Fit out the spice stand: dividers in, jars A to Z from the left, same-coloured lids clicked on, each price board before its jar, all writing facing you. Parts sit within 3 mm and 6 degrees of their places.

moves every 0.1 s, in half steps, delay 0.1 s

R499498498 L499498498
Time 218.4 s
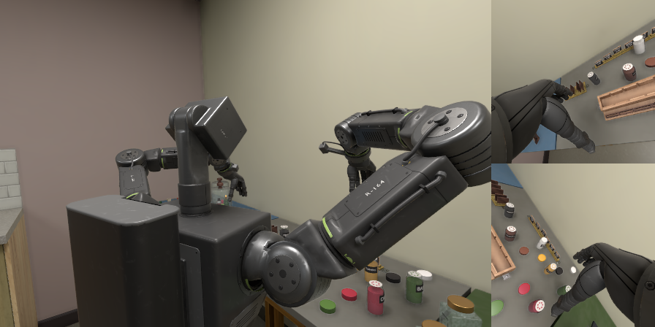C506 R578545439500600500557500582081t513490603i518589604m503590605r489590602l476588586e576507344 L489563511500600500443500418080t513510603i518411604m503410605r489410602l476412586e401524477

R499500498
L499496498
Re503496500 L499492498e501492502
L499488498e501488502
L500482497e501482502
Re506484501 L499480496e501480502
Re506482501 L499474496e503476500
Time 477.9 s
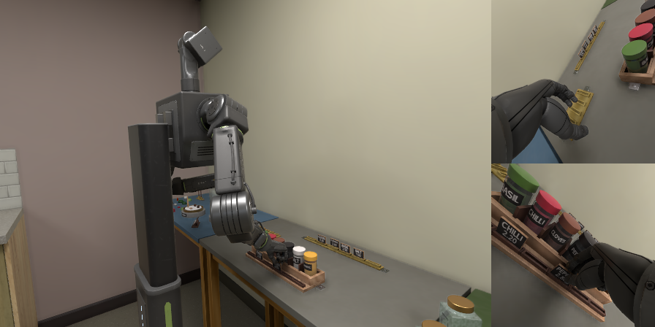C506 R525620482516598510583481553000t513534605i524545605m508546605r492533550l484528552e491546399 L496596568500600500400500493045t513490605i520432605m506432606r491466555l482467550e400556553

Rt500499499i498502500m500502500
Rt500499500i499502500m500502500
Rt500494500i499505500m500505500r500500501l500501500
Rt500494500m499505500r500500503l499502499
Ri500503500m499503500l499503498
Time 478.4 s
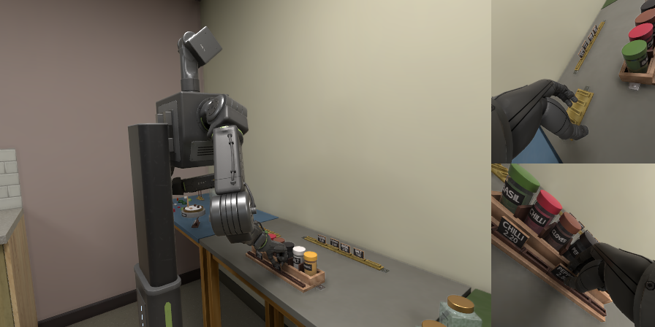C506 R525620482516598510583481553005t512531605i520549606m506550605r492534551l485528552e491546399 L496597568500600500400500493045t513490605i520432605m506432606r491466555l482467550e400556553

Rt500498500m499500500r499500503l499503499
Rl500501500
R500500500r500500502l500501500
Rl500501500
Rr500500501
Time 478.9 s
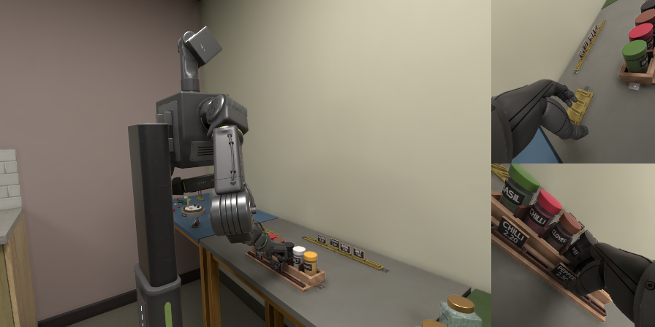C506 R525620482516598510583481553013t512527604i520552606m505552605r492533554l483531551e491546399 L496596568500600500400500493045t513490605i520432605m506432606r491466555l482467550e400556553

hold
hold
hold
hold
hold
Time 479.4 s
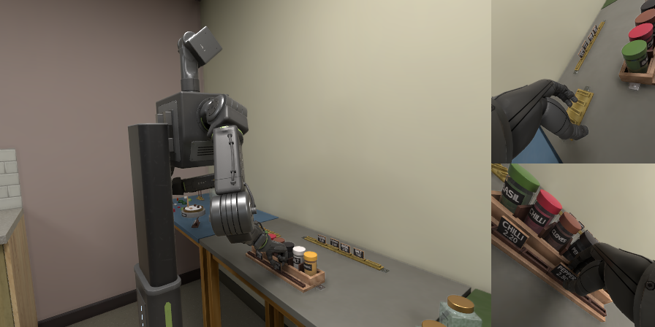C506 R525620482516598510583481553012t512527605i520552606m505552605r492533555l483532551e491546399 L496596568500600500400500493045t513490605i520432605m506432606r491466555l482467550e400556553

hold
R499482498t500498500i500501500m500501500e510494493
R498462497e513486485
R500434500e520478477
R508412504m500501500e529474475
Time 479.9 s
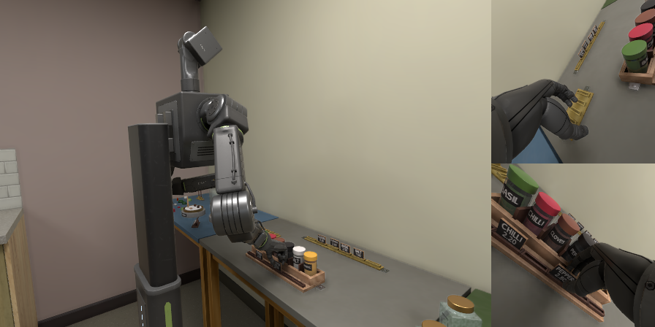C506 R525618482516598509583481553014t512526605i520553606m505553605r492533555l483532551e492545398 L496597568500600500400500493045t513490605i520432605m506432606r491466555l482467550e400556553

R531392514e545474480
R559382528e564480494
R594398544e581494516
R622426558
R641462566500498500500
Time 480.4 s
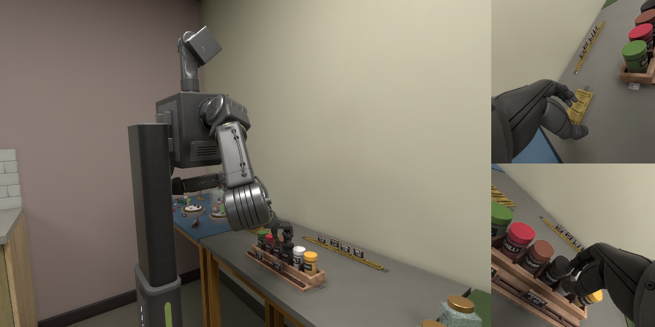C506 R532599486516598509583481553016t512525604i520553606m505553605r492533555l483532551e501541396 L496596568500600500400500493045t513490605i520432605m506432606r491466555l482467550e400556553

R651488568
R653512572502498499500
R652526570e577522587
R649540570502498499500e573518595
R649548570502498499500
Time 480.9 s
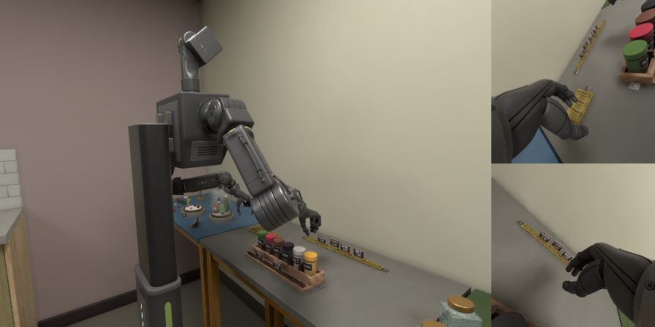C506 R561597499516598509582482554016t512525604i520553606m505554605r492533555l483532551e517546409 L496597568500600500400500493045t513490605i520432605m506432606r491466555l482467550e400556553

R648554568
R645556568503498498500
R632556560
R616556552
R580556535
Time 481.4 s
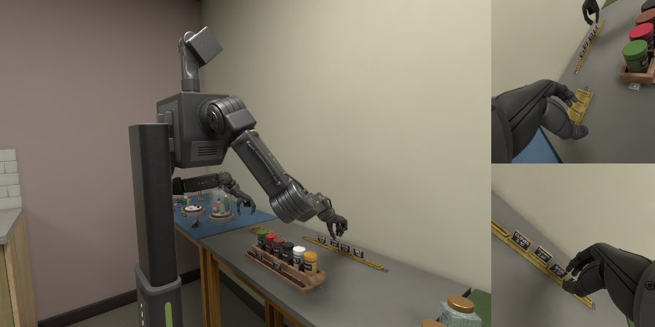C506 R590607512516598510581481555016t512525604i520553606m505554605r492533555l483532551e530548431 L496597568500600500400500493045t513490605i520432605m506432606r491466555l482467550e400556553

R546556520
R518556507
R504552502
R497536500500500500500
hold
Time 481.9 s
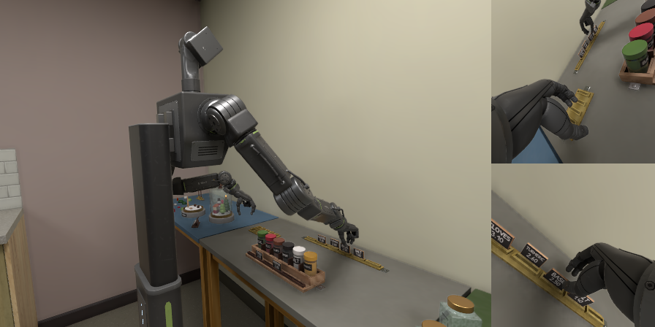C506 R601618517516598511581480555016t512525604i520553606m505554605r492533555l483532551e533548446 L496597568500600500400500493045t513490605i520432605m506432606r491466555l482467550e400556553

R497508500
hold
hold
hold
R497500500t500503500i500496500m500498500l500501499
Rt500505500i500494500m500495500
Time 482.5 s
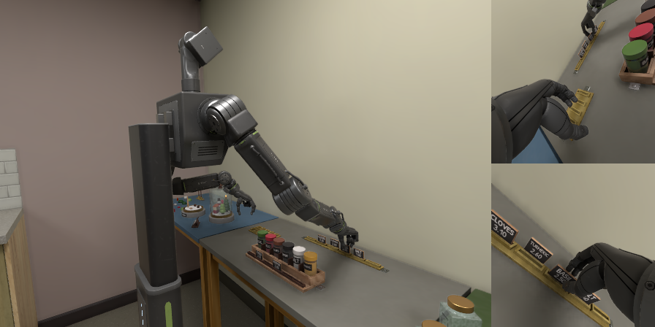C506 R601621517516598511581480555016t512525604i520553606m505554605r492533555l483532551e533548448 L496597568500600500400500493045t513490605i520432605m506432606r491466555l482467550e400556553

Rt500505500i500494500
Rt500505500i500493499m500495500
Rt500505500i500494499m500495500
Rt500505500m500495500
Rt501500500i499500500m500495500
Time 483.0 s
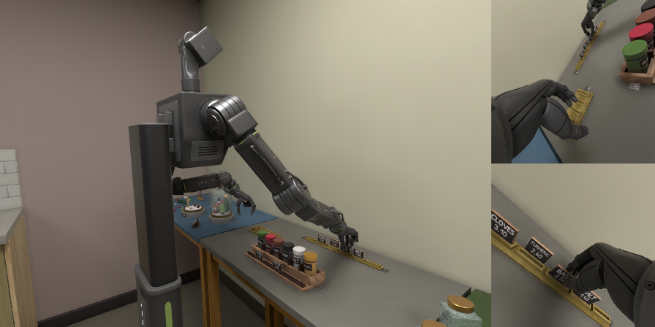C506 R601621518516598511581480555003t512531605i520545605m505547605r492533555l482533550e532548448 L496597568500600500400500493045t513490605i520432605m506432606r491466555l482467550e400556553

R499500498t501508497i498496498m500497498
Rt503522490i497489496m499492495r500501498l500500499
Rt505534481i496483492m499487491r500500497l500500498
Rt505536478i495481490m499485490
Rt505534479m499484490r500500498l501500498
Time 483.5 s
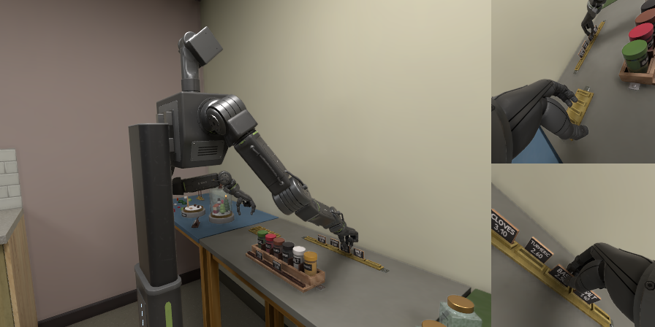C506 R601621517516598511581480555000t513533604i520544606m505545605r492534554l482533549e532548448 L496597568500600500400500493045t513490605i520432605m506432606r491466555l482467550e400556553

Rr500500498l502497501
hold
Rl502498502
Rl502498503
hold
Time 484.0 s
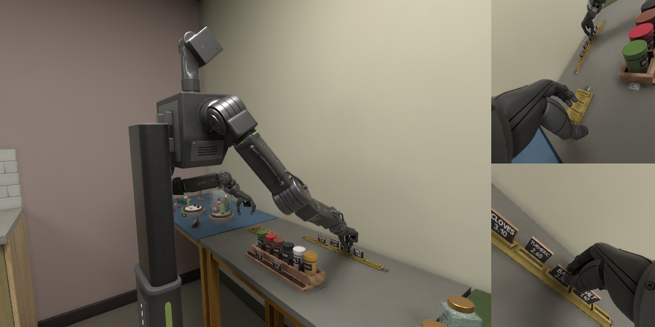C506 R601621517516598511581481555000t512534604i520544605m506545605r492534551l484530549e532548448 L496597568500600500400500493045t513490605i520432605m506432606r491466555l482467550e400556553

Rl501499503
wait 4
R499486498
R494474499
R472460499
R442452497502500499500e480510437
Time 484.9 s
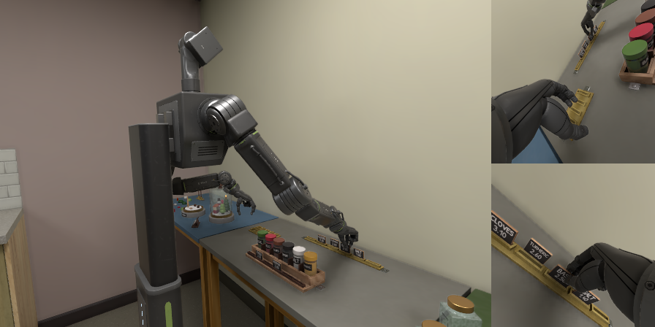C506 R601620518516598511581480555000t512534604i520544605m506545605r492534551l484529552e533548447 L496597568500600500400500493045t513490605i520432605m506432606r491466555l482467550e400556553

R402446494502500496500e459520420
R370442494504500495500
R350440494504500495500
R340440494504500495500
R337440494504500495500
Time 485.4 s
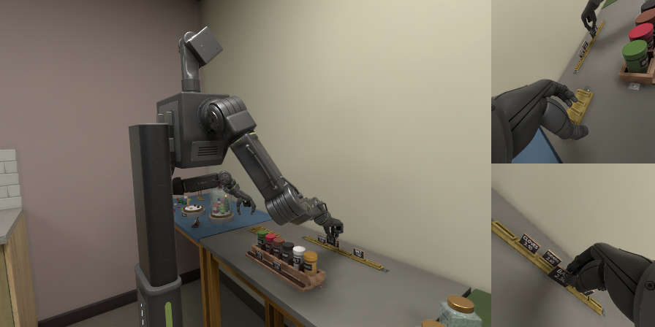C506 R583610517518598512581478555000t512534604i520543605m506545605r492534551l484529552e524552433 L496597568500600500400500493045t513490605i520432605m506432606r491466555l482467550e400556553

R337442494504500495500
R337442494504500495500e416518456
R338444493504500495500e416514463
R341450493505500496500e415512472
R345456495505500496500e411512480
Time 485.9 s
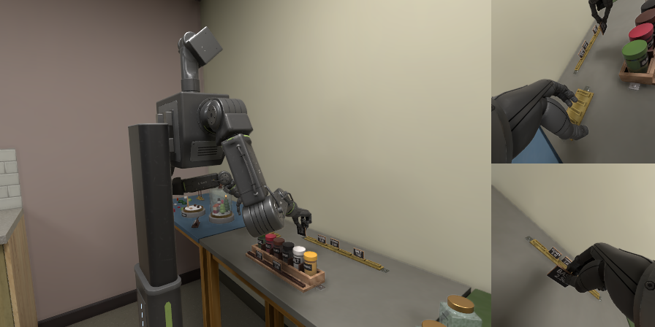C506 R552598516522597514580474555000t512534604i520543605m506545605r492534551l484529552e508556423 L496597568500600500400500493045t513490605i520432605m506432606r491466555l482467550e400556554

R351468496e409512487
R356476497e410508491
R364492496e414506496
R374506496498500501500e420502498
R389524497498500504500
